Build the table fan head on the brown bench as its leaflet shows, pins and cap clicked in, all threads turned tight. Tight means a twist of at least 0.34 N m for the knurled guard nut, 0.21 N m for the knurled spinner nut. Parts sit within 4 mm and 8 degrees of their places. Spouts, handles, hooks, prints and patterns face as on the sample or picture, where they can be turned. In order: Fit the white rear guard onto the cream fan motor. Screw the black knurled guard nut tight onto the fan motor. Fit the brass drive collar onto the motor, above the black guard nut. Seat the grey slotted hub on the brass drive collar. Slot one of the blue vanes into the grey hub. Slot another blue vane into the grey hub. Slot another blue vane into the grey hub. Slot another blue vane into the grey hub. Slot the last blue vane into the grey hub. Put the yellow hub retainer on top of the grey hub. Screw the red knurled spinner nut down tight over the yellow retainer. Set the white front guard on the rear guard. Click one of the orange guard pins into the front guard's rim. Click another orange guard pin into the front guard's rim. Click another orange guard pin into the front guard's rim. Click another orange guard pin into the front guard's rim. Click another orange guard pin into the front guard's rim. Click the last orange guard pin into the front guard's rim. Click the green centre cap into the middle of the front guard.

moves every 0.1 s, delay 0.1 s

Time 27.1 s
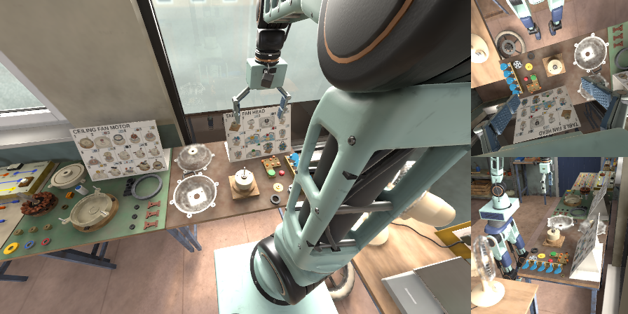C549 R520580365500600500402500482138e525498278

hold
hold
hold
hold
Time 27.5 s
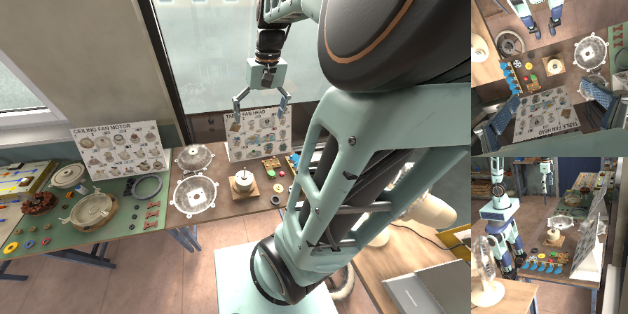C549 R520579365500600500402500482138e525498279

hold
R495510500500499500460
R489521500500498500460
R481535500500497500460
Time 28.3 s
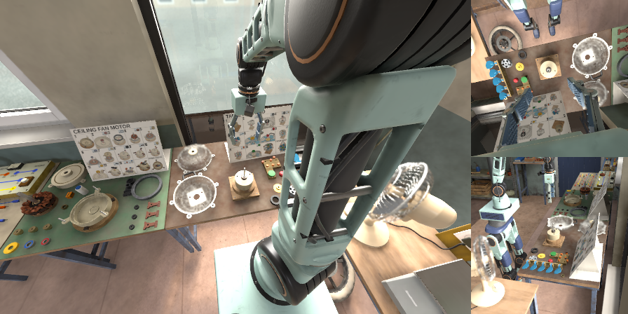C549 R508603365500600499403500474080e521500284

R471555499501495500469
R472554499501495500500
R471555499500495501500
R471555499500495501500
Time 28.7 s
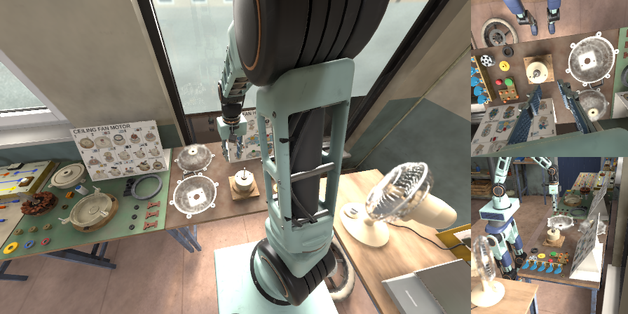C549 R495627364501600500406500467042e513504295

R471555499501495500500
R471555499501495500500
R472553499501495501500
R476548499501496501500
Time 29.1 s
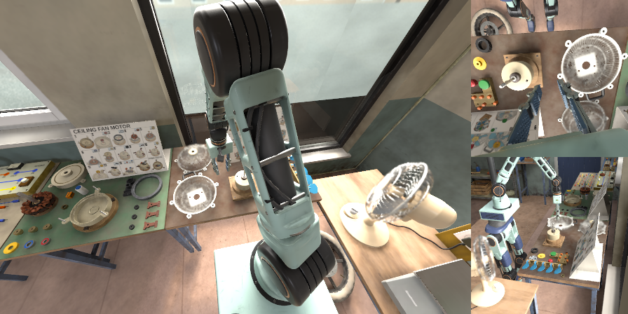C549 R482651364501600499408501460042e501513309

R481539499501497501500
R486528499500498501500
R492518500500499500500
R496511501501499500500
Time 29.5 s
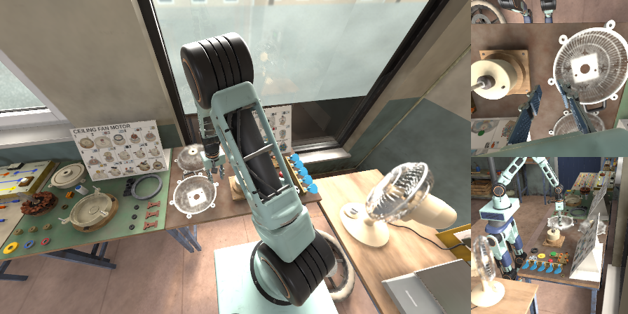C549 R475667363500600499410500456042e493523318

R498506500e495504501
R500503499e497502500
hold
hold
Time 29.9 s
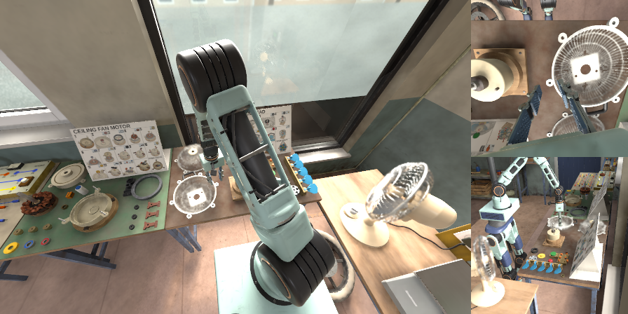C549 R474669363500600500410500456042e491526319

hold
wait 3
R499508501
R497516501
R497520501
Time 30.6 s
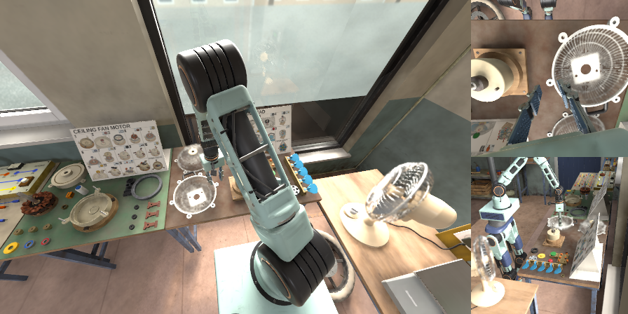C549 R474671363500600500410500456042e490526320

R499520501
R500517500
R500511500
R500507500
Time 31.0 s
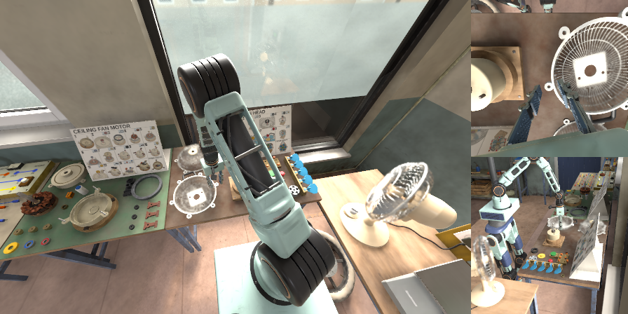C549 R473679363500600500410500456042e488532324

R500504500
R500502500
hold
R500500499500500500460
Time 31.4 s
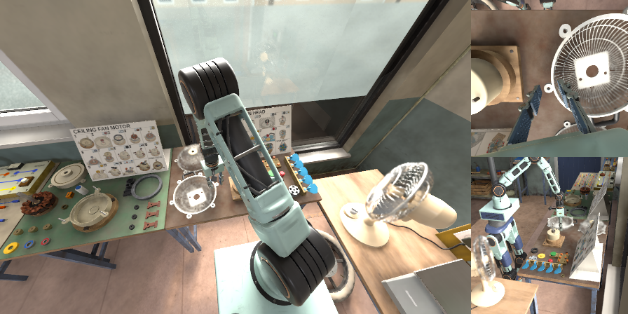C549 R473681364500600500410500456042e488534325

R500500500500500500460
R500500500500500500460
R500500500500500500464
hold
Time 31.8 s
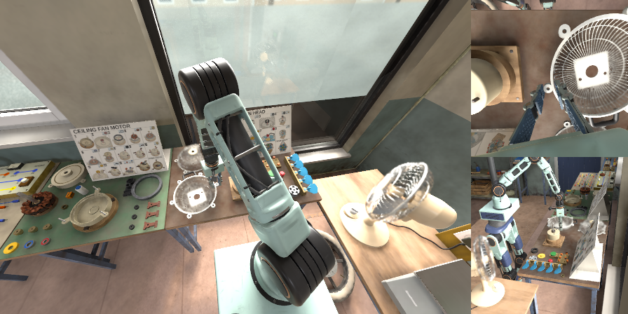C549 R473681364500600500410500456027e488534325

hold
hold
hold
R501498500498500503500
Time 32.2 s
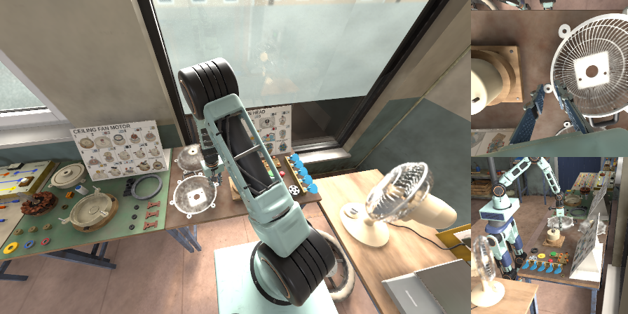C549 R473681363500600500410500456027e488534325

R501495500496500507500
R502488501495500510500
R501482501495500510500
R500478501
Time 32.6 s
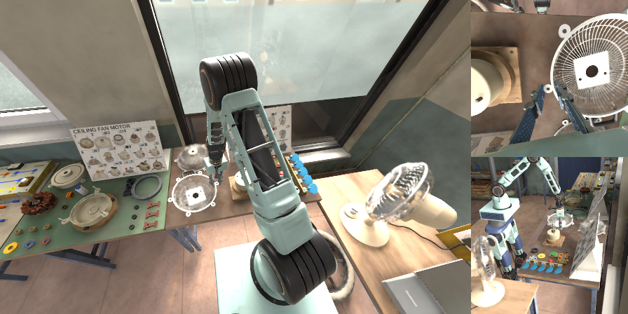C549 R474677364490599495411489456027e496532329

R500476500499500502500
R499470500
R500467500
R501473499
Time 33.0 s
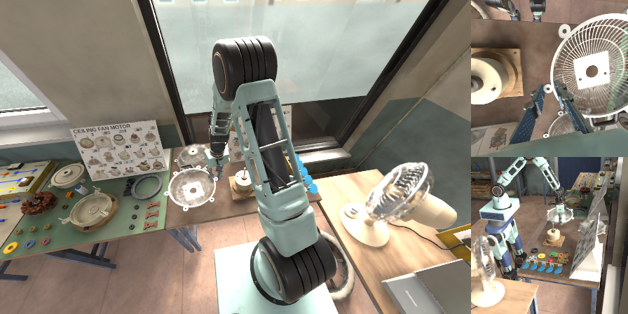C549 R474666364487599494411486456027e503525325

R500482500
R499490501
R500494500
R500497500
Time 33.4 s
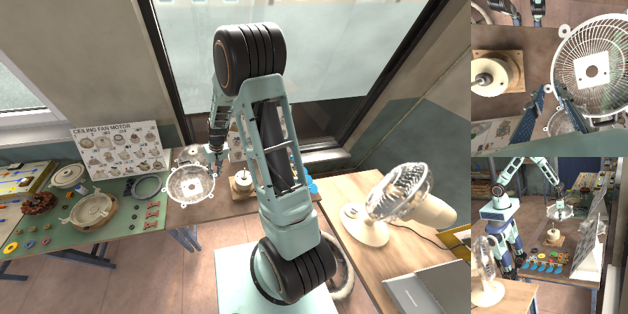C549 R474659364487599494411486456027e505520320

R500499500500500501500
hold
hold
hold
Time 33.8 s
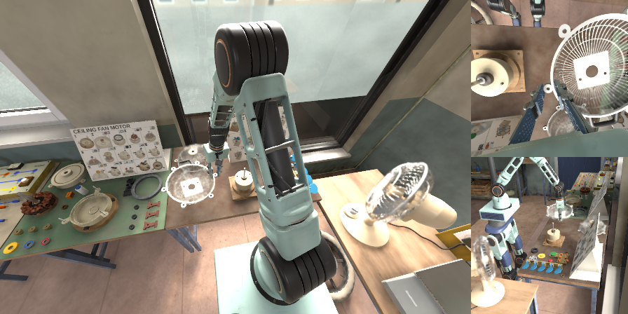C549 R474658364487599494411485456027e505520320

R507492501500501500500
R515483502500502499500
R527477503500503499500
R536476504501504498500
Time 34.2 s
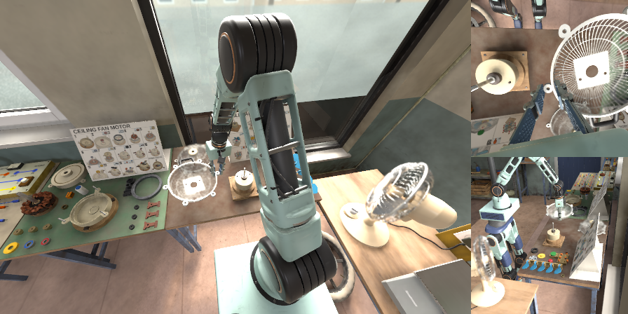C549 R478653364488599494410486458027e507517318

R540476504501505498500
R541476505501505497500
R542477505500505497500
R541477505501505497500
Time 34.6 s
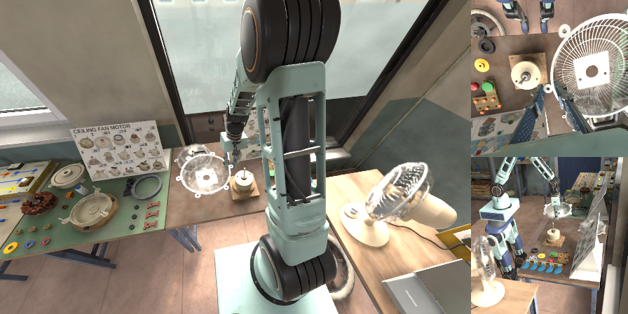C549 R496643367491600497407490464027e515511310

R541477505501504497500
R542478504500504497500
R542479505500505497500
R541481505501505497500
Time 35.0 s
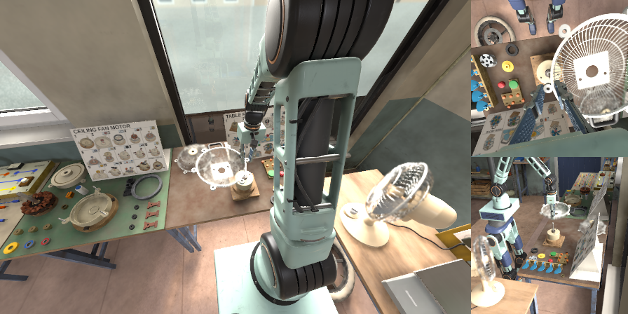C549 R514633369495600498405494471027e521506304

R539486505501505497500
R538493504501505497500
R533505504500504497500
R527515503500503498500
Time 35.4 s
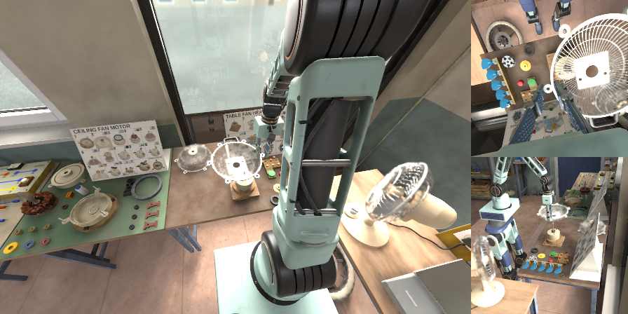C549 R531628371499600500402499478027e525505301

R519526502
R513533501501501499500
R506535501e496512522
R502535500e496513522
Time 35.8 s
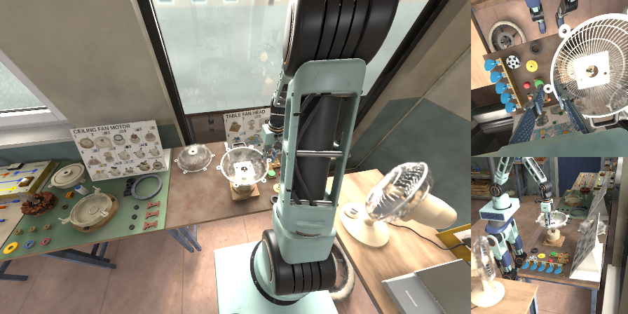C549 R539640371501600500402501481027e526509309

R500527500e499511517
R500518500500500500500e501508511
R500510499e501504507
R500506500e501502504
